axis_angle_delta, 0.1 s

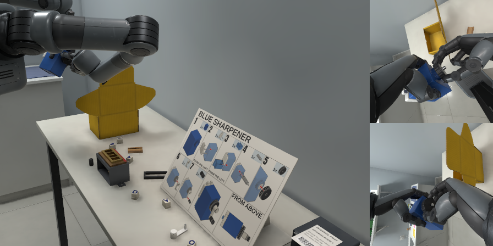R 436 31 362, 3 100 7, 80 1 -60, 38, tips 18 19 123, 26 73 124, 6 73 124, -14 43 56. L 428 81 356, -61 11 -79, -79 1 61, 51, tips 17 -15 124, 27 -82 125, 6 -82 125, -16 -83 121. Base. Camera -532 -1047 661, 81 46 -37, 50 -86 3

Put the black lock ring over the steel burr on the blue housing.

right position: 0.0 0.0 0.0; rotation: 0.03 1.00 0.00 0.3; gripper: 2.3; thumb: 0.2 1.8 -0.4; index: -0.1 -0.8 -0.1; middle: 0.0 -0.9 -0.2; ring: 0.0 0.0 0.0
left position: 0.0 0.0 0.1; rotation: -0.03 -0.84 0.54 0.1; gripper: 3.6; thumb: 0.7 -5.5 -2.5; index: -0.2 3.4 -0.9; middle: 0.0 2.0 -0.5; ring: -0.4 0.8 -0.1
base: 0.0 0.0 0.0
